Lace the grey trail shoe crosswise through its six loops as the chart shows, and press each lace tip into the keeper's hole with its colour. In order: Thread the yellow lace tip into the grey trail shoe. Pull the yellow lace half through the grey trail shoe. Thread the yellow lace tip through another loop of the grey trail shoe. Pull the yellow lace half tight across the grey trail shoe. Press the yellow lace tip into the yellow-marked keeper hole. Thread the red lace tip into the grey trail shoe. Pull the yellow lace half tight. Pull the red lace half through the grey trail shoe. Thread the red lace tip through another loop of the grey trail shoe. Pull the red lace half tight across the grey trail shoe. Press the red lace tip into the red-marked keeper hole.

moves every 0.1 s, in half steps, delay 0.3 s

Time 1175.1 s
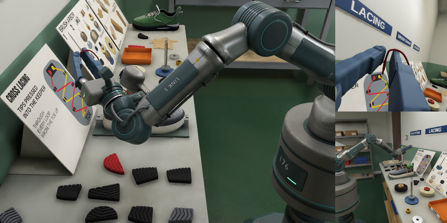C533 R448589455443459572576508565012e559564440

hold
hold
hold
hold
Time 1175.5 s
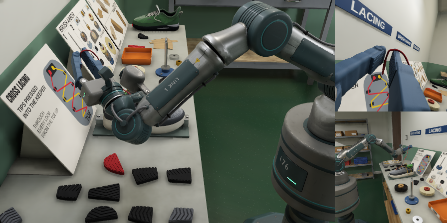C533 R448589455443459572576508565012e559564440

hold
hold
hold
hold
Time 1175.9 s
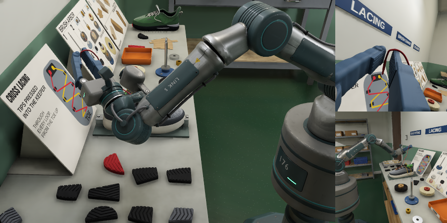C533 R448589455443459572576508565012e559564440

hold
hold
hold
hold
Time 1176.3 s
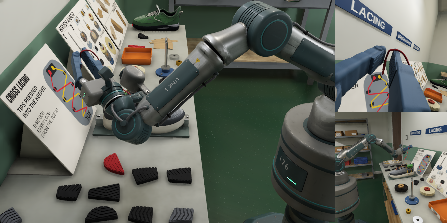C533 R448589455443459572576508565012e559564440

hold
hold
hold
hold
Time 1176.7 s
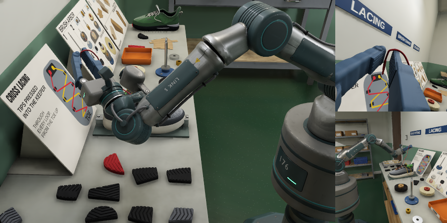C533 R448589455443459572576508565012e559564440

hold
hold
hold
hold
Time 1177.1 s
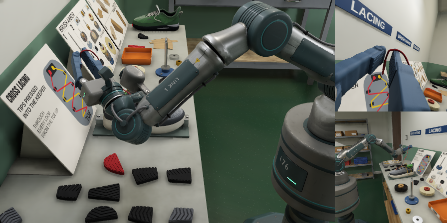C533 R448589455443459572576508565012e559564440

hold
hold
hold
hold
